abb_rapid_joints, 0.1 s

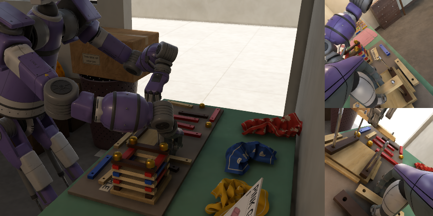R joints 87 23 -73 55 101 -65 -71, 573 -65 29, 0 0 -100, 0 100 0, 27, tips 15 26 124, 23 68 126, 7 68 126, -10 40 66. L joints 64 32 -36 104 77 -89 -42, 452 76 126, 0 1 -100, 1 100 1, 15, tips 15 -32 124, 24 -62 125, 7 -62 125, -11 -43 56. Torso joints 445. Base. Camera 922 -1007 634, -34 85 -39, 93 37 1
T_ROB_R: MoveAbsJ [87.4,22.8,-72.6,54.9,101.0,-64.7,-70.6], vmax, fine, tool0;
T_ROB_R: g_MoveTo 27.2;
T_ROB_R: Set_thumb [14.8,25.9,124.1];
T_ROB_R: Set_index [23.5,67.8,125.6];
T_ROB_R: Set_middle [6.5,68.3,125.8];
T_ROB_R: Set_ring [-9.7,39.9,66.1];
T_ROB_L: MoveAbsJ [64.1,31.9,-35.7,104.1,77.4,-89.0,-42.3], vmax, fine, tool0;
T_ROB_L: g_MoveTo 14.8;
T_ROB_L: Set_thumb [15.4,-32.1,124.1];
T_ROB_L: Set_index [23.7,-61.9,125.2];
T_ROB_L: Set_middle [6.7,-61.8,124.9];
T_ROB_L: Set_ring [-10.7,-42.9,55.6];
Set_torso [445.0];
Set_base [0.0,0.0,0.0];

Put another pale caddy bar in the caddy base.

T_ROB_R: MoveAbsJ [87.3,22.7,-72.6,54.7,101.0,-64.7,-70.7], vmax, fine, tool0;
T_ROB_R: g_MoveTo 18.2;
T_ROB_R: Set_thumb [14.8,29.9,125.0];
T_ROB_R: Set_index [23.5,61.8,125.6];
T_ROB_R: Set_middle [6.5,62.3,125.9];
T_ROB_R: Set_ring [-9.7,39.9,66.2];
T_ROB_L: MoveAbsJ [62.7,31.9,-36.1,103.2,76.5,-87.7,-43.8], vmax, fine, tool0;
T_ROB_L: g_MoveTo 0.1;
T_ROB_L: Set_thumb [17.3,-50.6,117.7];
T_ROB_L: Set_index [22.3,-52.7,122.2];
T_ROB_L: Set_middle [5.9,-52.6,121.1];
T_ROB_L: Set_ring [-10.3,-42.5,56.0];
Set_base [-0.1,0.0,0.0];
